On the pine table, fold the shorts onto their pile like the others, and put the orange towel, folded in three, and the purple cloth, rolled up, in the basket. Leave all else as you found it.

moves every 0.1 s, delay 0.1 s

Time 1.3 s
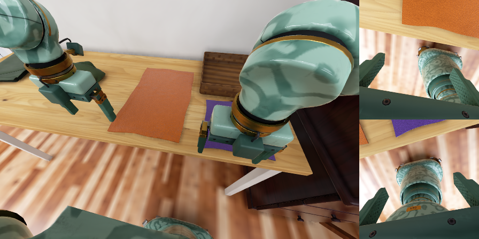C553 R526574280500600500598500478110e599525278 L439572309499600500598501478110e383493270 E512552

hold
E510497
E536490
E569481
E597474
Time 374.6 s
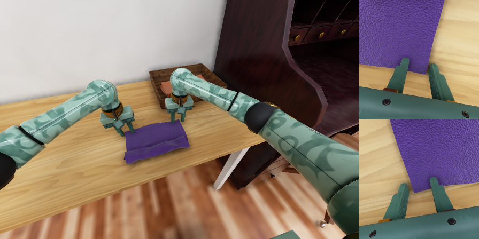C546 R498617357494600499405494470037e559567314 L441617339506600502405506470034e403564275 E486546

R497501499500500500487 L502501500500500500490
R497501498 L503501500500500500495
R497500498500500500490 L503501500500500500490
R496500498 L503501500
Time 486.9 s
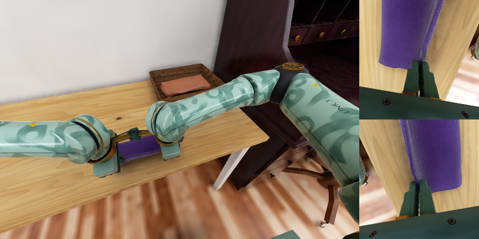C546 R488605313491596528471471591005e563543318 L448604302491596528529529409004e387534267 E486546

hold
hold
R501496500 L500496499500500500500
R501492499499500499500 L500493499499500500500
R501489499 L499492499
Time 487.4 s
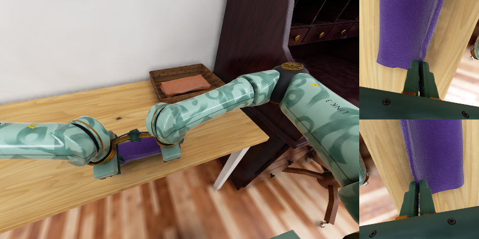C546 R489605312491596528471471591005e562542318 L449604301491596528529529409004e386534266 E486546

R501489499 L499491500499500500500
R501490499499500499500 L499491499
R501490499 L499491499499499500500
R502489497499500499500 L500490497
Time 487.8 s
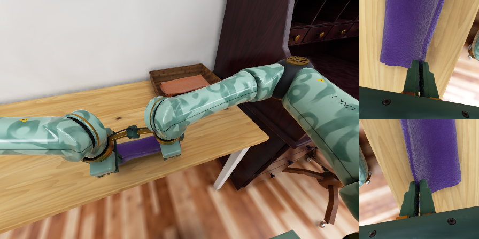C546 R489601311491596526471473592005e563539318 L449601301492596526529528408004e386532266 E486546

R503488495499500499500 L500488496498500501500
R503487494 L501488495
R503488494499501499500 L501488495498500500500
R502492496 L500492497499500500500
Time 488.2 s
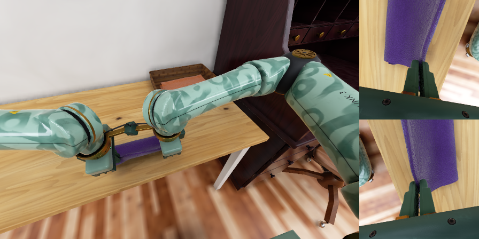C546 R489596309492597524471474592005e563535318 L449596299492597525529526408004e386528265 E486546

hold
hold
hold
hold
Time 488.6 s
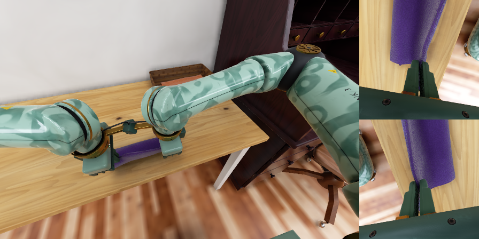C546 R490594308492597524471475592005e563533318 L449595299493597524529525408004e386527265 E486546

hold
hold
hold
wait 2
R498493510499500500500 L496493509499500500500
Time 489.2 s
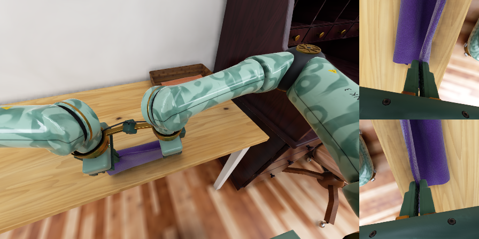C546 R490594308492597524471475592005e563533318 L449595299493597524529525408004e386527265 E486546

R495488520498500499500 L493487518498500500500
R493485526498500499500 L492485524498500500500
R492485526499500499500 L492485524498500500500
R492485525499500499500 L492484523498500500500
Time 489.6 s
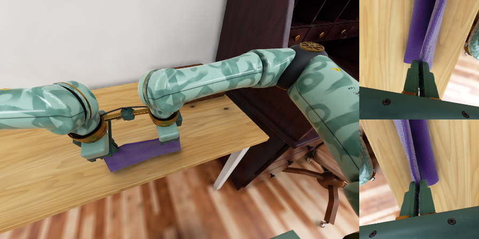C546 R487590316493598521471478593004e563532318 L447590306494598521529522407004e386526264 E486546

R492486525498500499500 L491484524498500500500
R491487528 L491486527
R490489532 L490489530
R490489533500500500500 L490490531499500500500
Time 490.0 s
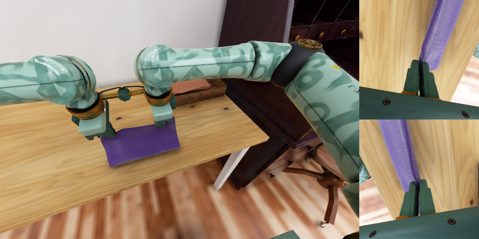C546 R484585327494598518471481594004e560531318 L444584316494598519529519406004e388524265 E486546

R490490532 L490490531
R490490532500500500500 L491489530
R490490532 L490490530
R490493531 L491493528
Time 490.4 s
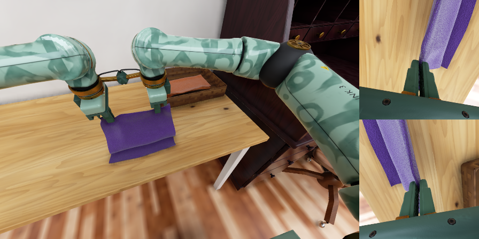C546 R480581341494598517471482594004e555531318 L440580329495598518530518406004e391525269 E486546

R491497529502500500500 L491497527501500501500
R491498527503500500500 L492498526502500501500
R491497527503500501500 L492498526503500501500
R491498527503500501500 L492498526503500501500
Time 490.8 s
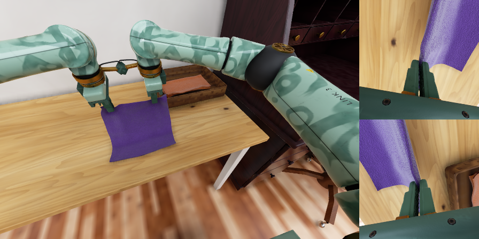C546 R476580352494598519470480593004e548533317 L436579340494598519529520407004e395526272 E486546

R491499527503500501500 L492498526503500501500
R491499527503500501500 L492498526503500501500
R492497524503500501500 L493498523
R498494508 L498495507
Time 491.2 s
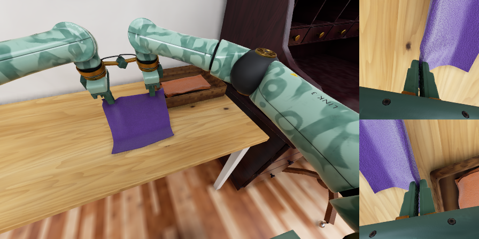C546 R472580364493597522471477593004e540534316 L432579351492597522529523407004e400528276 E486546

R503492491500500500500 L503492491
R505493488 L504492488
L502496494
hold
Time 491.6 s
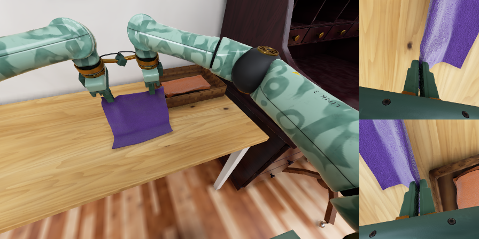C546 R473577362493597523471476593004e540533316 L433577350492597523529524407004e399527276 E486546

hold
R500498499
hold
hold
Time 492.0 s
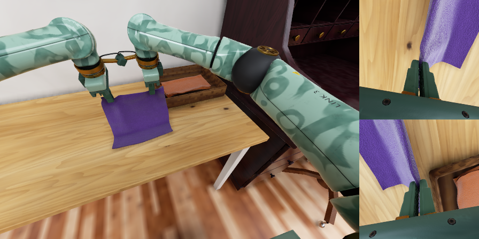C546 R473577362493597522471477593004e540533316 L433577349493597523529524407004e400527276 E486546

hold
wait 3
R498498505502500501500 L498498506502500500500
R497497511504500501500 L496496513503500501500
R496497514504500501500 L495496517504500501500
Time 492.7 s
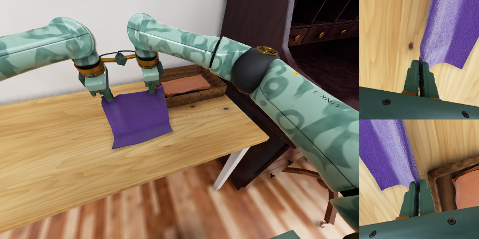C546 R472577364492597524471475592004e540533316 L432577351492597524529525408004e400527276 E486546

R496497514504500501500 L495496517504500501500
R496497512504500502500 L495495515504500501500
R496496511504500502500 L495495513504500502500
R497495510504500501500 L496495513504499502500
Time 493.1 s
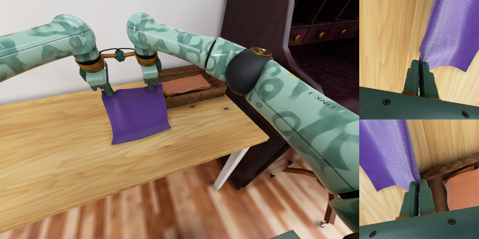C546 R471576369491595529471470591004e537534315 L430575358491595529529530409004e403528278 E486546

R497495508504500501500 L497495511504500501500
R500495500502500500500 L500495501502500500500
R503494491499500500500 L503495490499500500500
R505494486497500499500 L505494484497500499500
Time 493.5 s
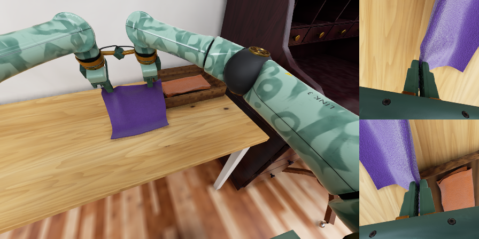C546 R470575371490594532471467590004e535533314 L430574360490594532529533410004e404529279 E486546

R505495486497500499500 L505494484497500499500
R503497491498500499500 L502497490
L501499496499500500500
hold
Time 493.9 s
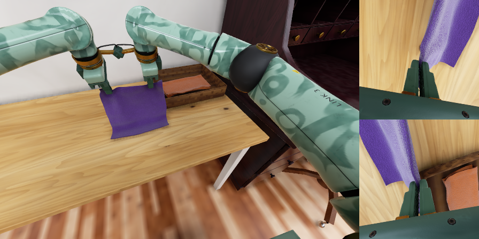C546 R471573367491595528471470591004e538532315 L431572356491595529529530409004e402527277 E486546

hold
hold
hold
hold
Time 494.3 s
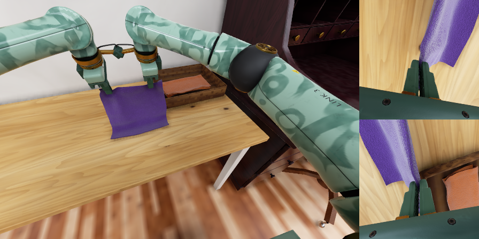C546 R471573367491595528471470591004e538532315 L431572356491596528529530409004e402527277 E486546

hold
hold
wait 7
R504500489499500500500 L503501488499500500500
R507502479498500499500 L507503477498500499500
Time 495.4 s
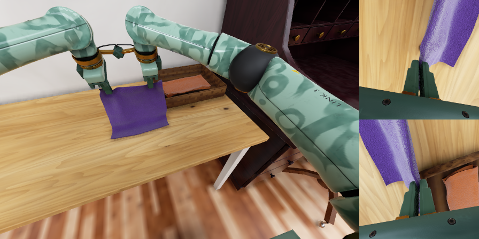C546 R471573367491596528471470591004e538532315 L431572355491596528529529409004e402527277 E486546

R509502475497500499500 L508503472498500499500
R509504475497500499500 L508504473497500499500
R509508476 L508509473
R509513475498500499500 L508514472
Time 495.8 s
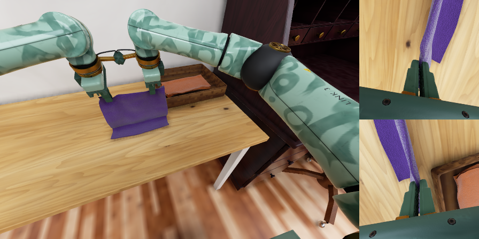C546 R475575357492596525471473592004e545532317 L435574345492596525529526408004e397526274 E486546

R509515475 L509515472499500500500e489499491
R508516475 L508516472
R508519476 L508518473
R508521477 L508521474
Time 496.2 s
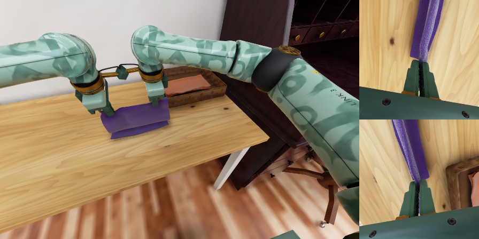C546 R478581347492597524471474592004e552534318 L438581333492597525529526408004e392526270 E486546

R508522478 L507522475
R508522478 L507522476
R508524479 L507523477
R507525480 L507525478500500500500
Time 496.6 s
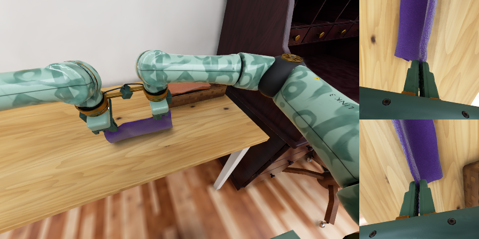C546 R481591337492597524471475592004e557538318 L441590323492597525529526408004e389529268 E486546

R507526481501500500500 L507526478501500500500
R507525481 L506525479
R506521483502501500500 L505520482501500501500
R505516487 L504515485501500501500
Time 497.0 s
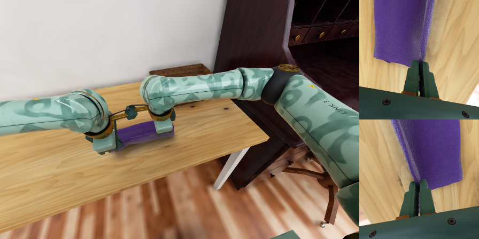C546 R483601329492596525471473592004e560543318 L444601314492596526529527408004e387534267 E486546

R505512489501500500500 L504512487
R505512488501500500500 L504512487501500500500
R505512488502500500500 L504512487
R504512489 L503511487502500501500
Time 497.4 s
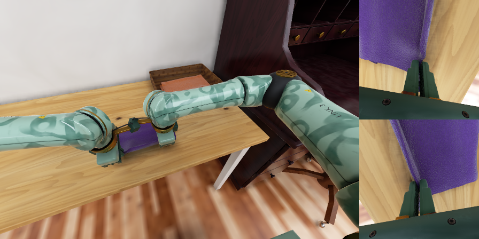C546 R485607324491596527471472591004e561547318 L446607309492596527529528409004e386537267 E486546

R504509489501500500500 L503509488
R505507488501500500500 L504507487501500501500
R505506488502500500500 L504506487501500501500
R505506487 L504506486
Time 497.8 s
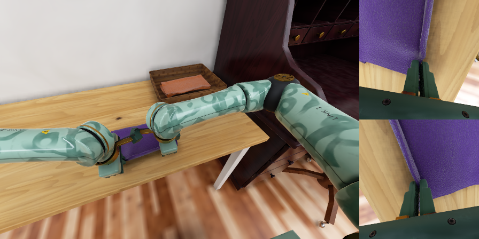C546 R486611319490595529471470591004e562549318 L448611304491595529529530409004e387540267 E486546

R505506488502500500500 L504505487502500501500
R505505489 L503505487
R503503493 L502503492
hold
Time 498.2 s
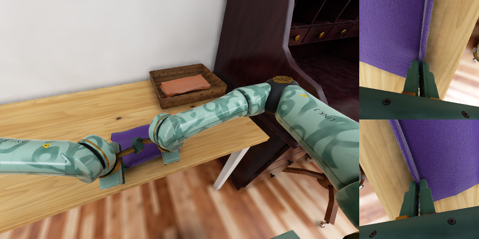C546 R488614314490595530471468590005e563550318 L449613298490595531528532410004e387541267 E486546

R501500500
R501499500
hold
R501500498 L499500500
R502501496501501500511 L499501500500500500512
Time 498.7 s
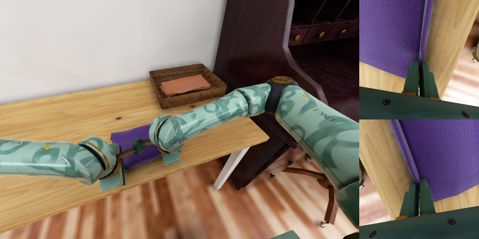C546 R488614314490595530471468590004e563551318 L450613298490595531528532410004e387542268 E486546

R502500495 L500501499
R502498496500500500511 L500498497500500500505
R501491496499500499500 L501491496499500500500
R502485495498500499500 L501485495498500500500
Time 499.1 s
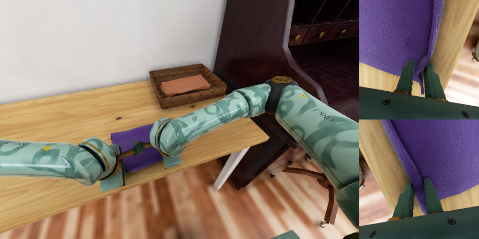C546 R489614312490595531472468590018e563550318 L450614297491595531528532410018e387542267 E486546

R502482494497500499500 L502483495497500500500
R502482496496498499504 L501484496496501499504
R500486504496493498500 L498487503495507500500
R497490512496487496500 L494490511494513500500
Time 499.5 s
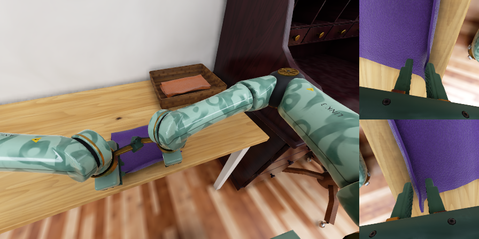C546 R489608310491596527470472591022e563545318 L450607296492596527528528408022e387537267 E486546

R497493516495484496500 L492492515494516500500
R497493516495483496503 L491493515494517501503
R498493516495483496500 L492493514494517501500
R498493516496483496500 L492493514494517501500
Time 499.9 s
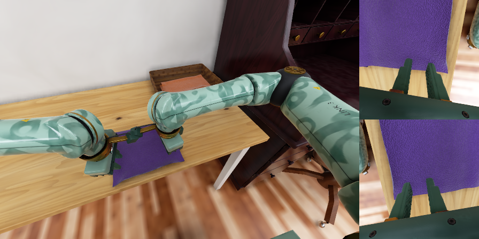C546 R489604316492598518450481585025e565545318 L447604301496598519508519402025e384536264 E486546

R497492517496483496500 L491493514494517501500
R497492516496483496503 L491493515494517501504
R498492516496483497500 L491493515494517501500
R498493516495483497500 L492493514494517500500
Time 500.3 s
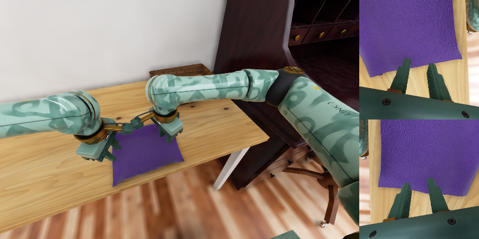C546 R487601323495599509430490571028e563545318 L443601307499599510483510402029e384536264 E486546

R498493517495483496500 L492492514494517501500
R498494516496483496504 L491493514494517501503
R498497517498483498500 L491498515496517501500
R498502518500482499500 L491503516499518500500
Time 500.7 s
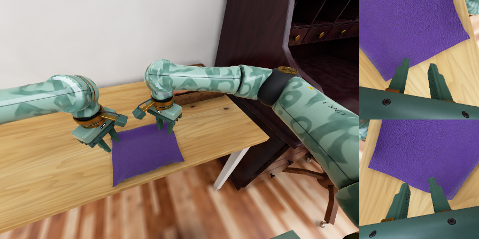C546 R487598330499600500414499551032e559545318 L440598313500600501459501409032e386536266 E486546

R498506518501482500500 L492505516501518500500
R498506518501481500503 L492505515501518500503
R498505518501481501500 L492505515501518500500
R498505519501482501500 L492505516501519500500
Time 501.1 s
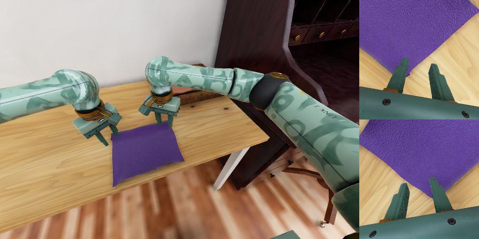C546 R486600338500600499404500527035e556549318 L436600320500600500437500422035e387540268 E486546

R497506518501482500500 L492506516500519501500
R498506518501482500503 L492505516500518501504
R498505518501481500500 L492505516501518500500
R498505518501481501500 L492505516501519500500
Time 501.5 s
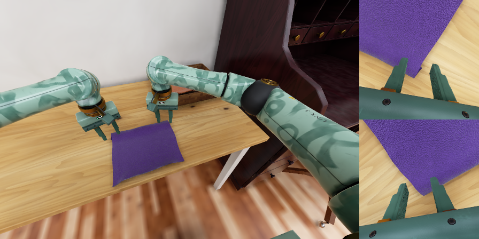C546 R485603346500600499400500500038e552552317 L433602327500600499418499443039e390544270 E486546

R497504519501481501500 L492506515501519500500
R498505517501483500500 L493505514501517500500
R498503510501489500500 L495502509500511500500
R499500504501496500503 L498500503
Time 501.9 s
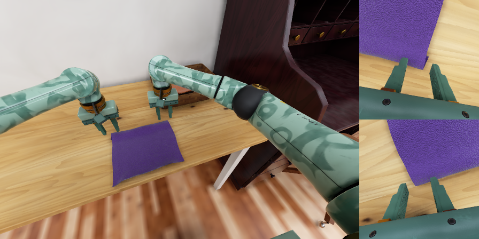C546 R484605353500600499404500473038e546555316 L429605333500600500406500466039e392548272 E486546

R500499500
hold
hold
hold
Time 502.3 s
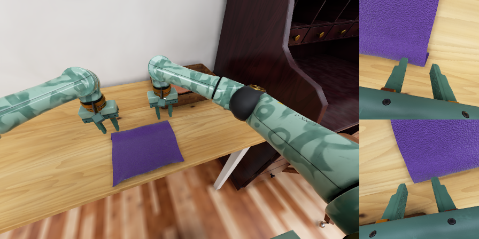C546 R484605354500600500405500470041e545555316 L429605334500600499405500470039e393549272 E486546

R501505499500500503500 L500505499501500498500
R502512498499500505500 L499512499502500496503
R502516498498500505500 L498516498502500495500
R501514498498501505500 L498514498502500495500
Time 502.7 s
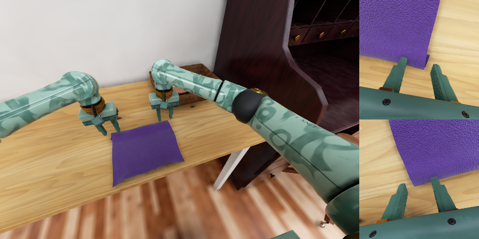C546 R484609354496600499405496470041e547557316 L428609334504600501405504470042e392551271 E486546

R501511499 L499511499
R501508499 L500508499
R500508499 L501506500500500499500
R500507499 L500506499
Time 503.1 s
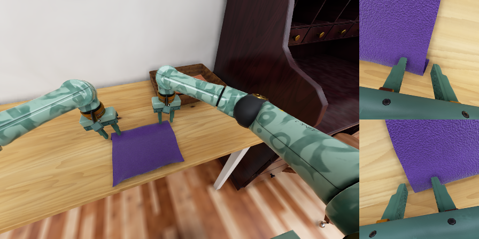C546 R485614354492600497405492470041e550561315 L428613334507600502405508470042e391555269 E486546

R500507500 L500507499
R500506500500500501494 L500506500501500500493
R499504499 L502503500
R498502499500500501493 L503501500500500499492
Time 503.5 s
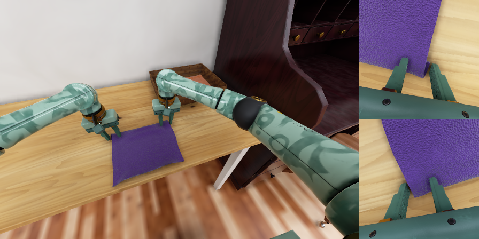C546 R484616354491600497405491470035e549563315 L428616334508600503405509470035e391557269 E486546

R497501499500500501500 L503501500500500498500
R498501499499500501490 L503501501500500498490
R497501498499500502490 L503501501501500499490
R497502499499500502497 L504501501501500499496
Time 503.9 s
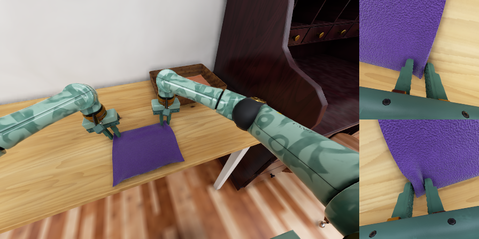C546 R483616353489599496405489470020e549563315 L429616335511599503405511470020e391557269 E486546

R497501499500500502500 L504501501500500498500
R497501498500500501493 L503501500500500498494
R497501498499500501500 L503501500500500498500
R497501498499500501493 L503501500500500499494
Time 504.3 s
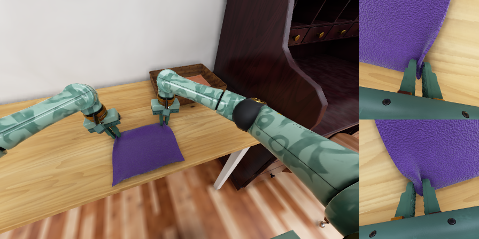C546 R482616353487599496406486470014e549564314 L430616335513599504406514470011e391558269 E486546

R497501499500500501493 L503500501500500499494
R498501499500500500495 L503500501
R498501499500500500495
R499501499500500500495
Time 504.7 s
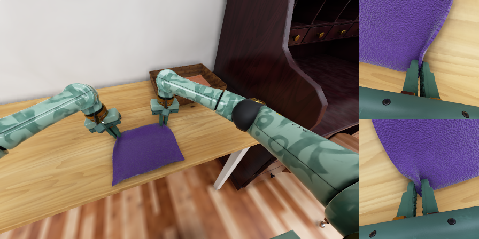C546 R481616353486599495406485470010e549564314 L431616335514599504406515470005e391558269 E486546

L500500499500500500490
hold
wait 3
R500495500499500502500 L500495500501500498500
R500488500499500505500 L500489500502500496500
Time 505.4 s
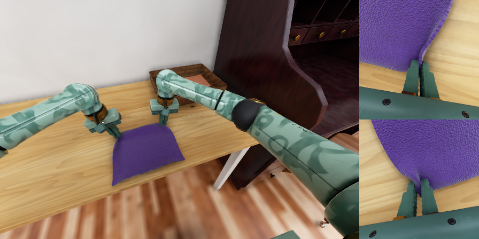C546 R481616353486599495406485470009e549564314 L431616335515599504406515470005e391558269 E486546

R500484500499500506500 L500486499502500494500
R501484499498500507500 L500485499502500493500
R501484498496500510500 L500485499503500490500
R501484498495500513500 L500484499504500487500
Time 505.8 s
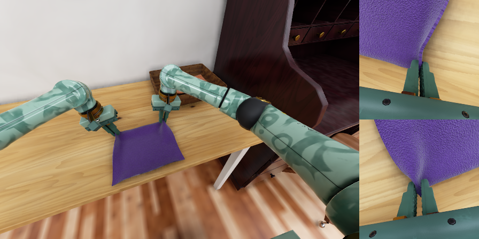C546 R481611353478597493407477471009e553564315 L431611335522597507407523471004e388557266 E486546

R501484498495500514500 L500483498505500485500
R502484498495500515500 L500483498505500484500
R502483498496500515500 L500483498505500484500e488503485
R502483498495500516500 L500484498504500484500
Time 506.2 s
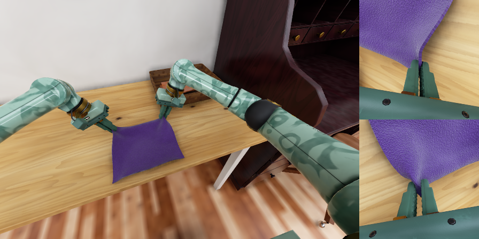C546 R481604352459590487414457473009e560566314 L431604335541590513414543473004e383559260 E486546

R501484497495499516500 L500485497505500484500
R502486497495500515500 L501486497505500484500
R502485496495500515500 L501486497505500484500
R503485497495500516500 L501485497505500484500
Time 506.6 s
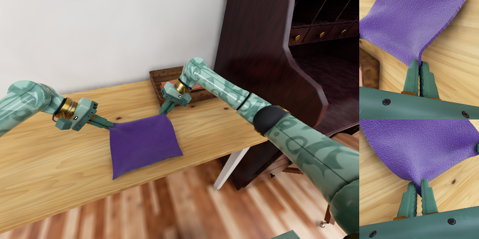C546 R482598351440578481426437476009e567570312 L432598334560578519426563477004e379561254 E486546

R502486497495500516500 L501485496505500484500
R502487497495500515500 L500487496505500485500
R501491498497500509500 L500492498503500491500
L500496499501500496500
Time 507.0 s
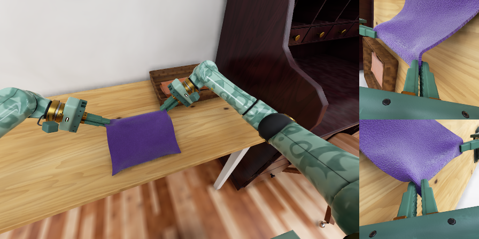C546 R482592350424560476442420482009e571575310 L432592333576561524442579482004e377565249 E486546

hold
hold
hold
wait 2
R500499499490507497500 L500500500490493497500
